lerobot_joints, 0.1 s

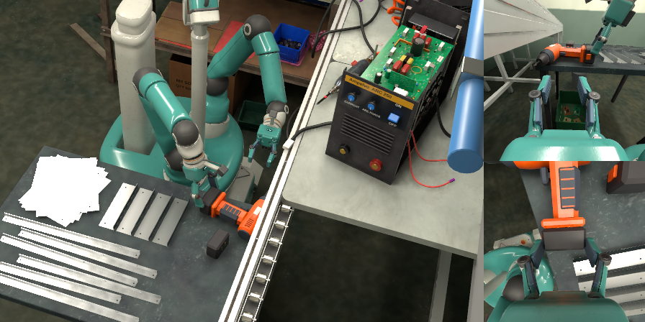R joints 44 -29 103 -4 76 -33, 228 -447 731, 31 -8 -95, -24 -97 0, 71. L joints -40 29 121 116 54 29, 340 -241 709, -1 -100 0, -100 1 0, 48. Torso joints 66. Camera 581 -1707 2342, -13 66 -74, 96 27 6
{"right_j1.pos": 43.8, "right_j2.pos": -29.0, "right_j3.pos": 102.6, "right_j4.pos": -4.2, "right_j5.pos": 76.3, "right_j6.pos": -33.2, "right_grip.pos": 74, "left_j1.pos": -40.0, "left_j2.pos": 29.0, "left_j3.pos": 121.1, "left_j4.pos": 115.9, "left_j5.pos": 53.7, "left_j6.pos": 28.7, "left_grip.pos": 50, "t1.pos": 65.7}

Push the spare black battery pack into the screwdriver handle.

{"right_j1.pos": 44.5, "right_j2.pos": -29.5, "right_j3.pos": 102.1, "right_j4.pos": -3.2, "right_j5.pos": 76.4, "right_j6.pos": -34.0, "right_grip.pos": 64, "left_j1.pos": -39.9, "left_j2.pos": 29.0, "left_j3.pos": 121.2, "left_j4.pos": 115.9, "left_j5.pos": 53.7, "left_j6.pos": 28.6, "left_grip.pos": 50, "t1.pos": 65.9}
